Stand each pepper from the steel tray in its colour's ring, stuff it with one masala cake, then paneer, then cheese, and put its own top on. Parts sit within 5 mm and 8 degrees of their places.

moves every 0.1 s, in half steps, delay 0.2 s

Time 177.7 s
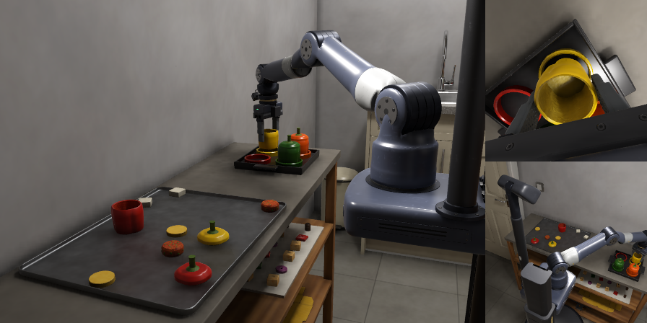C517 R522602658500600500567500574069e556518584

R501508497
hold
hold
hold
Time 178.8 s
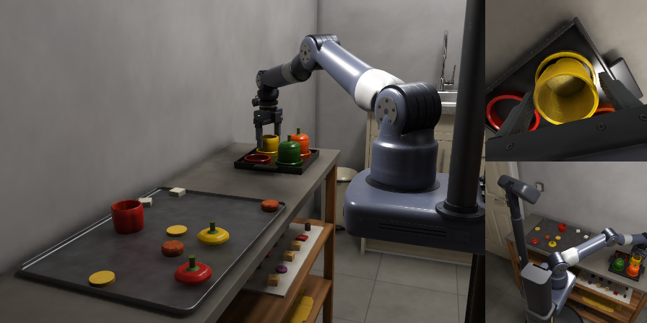C517 R522605658500600500567500574088e556519584

R487430451500498500500
R474464414500498500469
R467484397500496500500
R468492394500496500500
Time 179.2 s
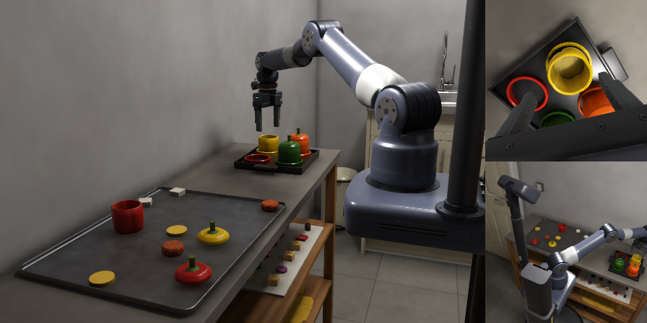C517 R521590654500600500567500575088e556508580

R470498393500496500500
R470500393500494500500
R468502391500494500500
R467502392499494498500
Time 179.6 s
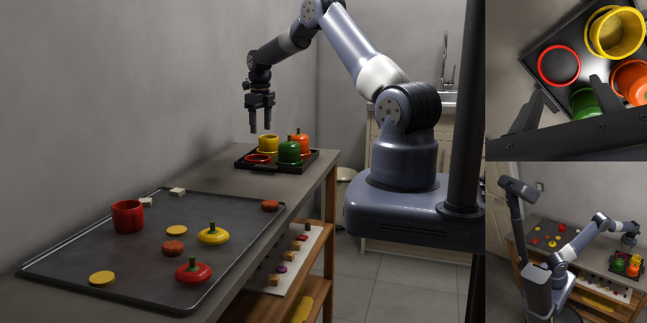C517 R513588631500600500564500576060e554491566

R469504396497494499500
R468506394498494501500
R467506392500494500500
R467506392500494500500
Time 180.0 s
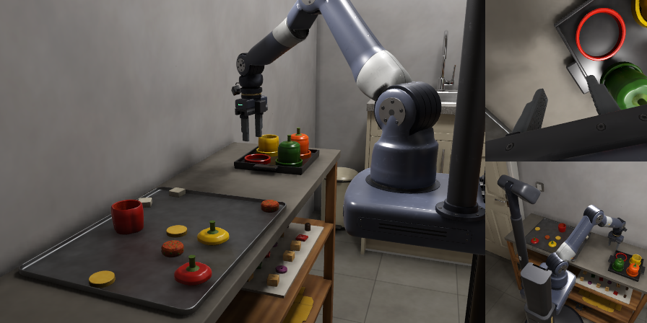C517 R506589608500600500561500579057e551482554

R468506394498494501500
R470506397498494501500
R469508396500494500500
R467508392500494500500
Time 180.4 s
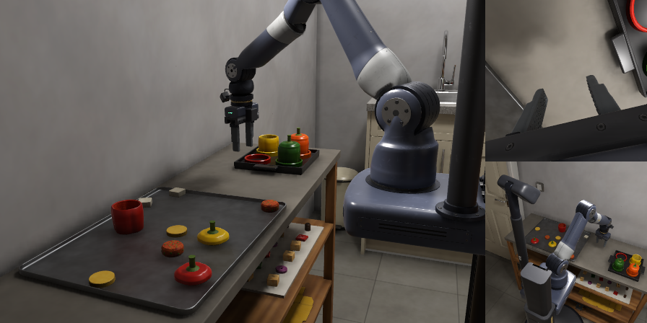C517 R498590584500600500557500582057e548477542

R468510394498494501500
R468510398498494501500
R468510394498492501500
R469510396500492500500
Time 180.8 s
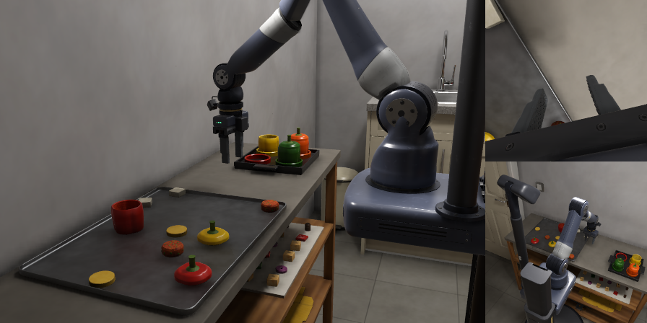C517 R491592562500600501553500585057e544474532

R467510397500494500500
R466512395498494501500
R466512395498494501500
R468512398498494501500
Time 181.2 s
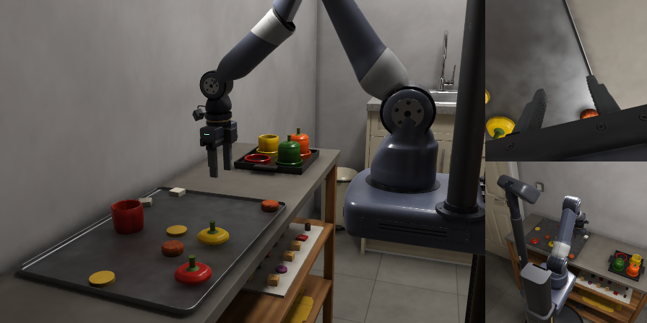C517 R483595539500600501549499587057e540475521

R470514397500494500500
R469514396500494500500
R469514396498494501500
R470514400498494501500
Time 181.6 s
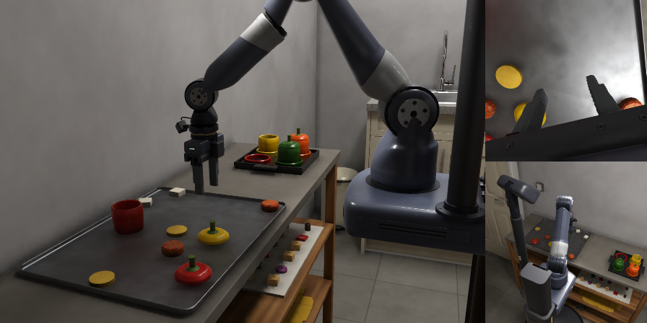C517 R476598516500600501545499589057e534477510

R468518398
R470520400498496501500
R470522400498494501500
R472522411
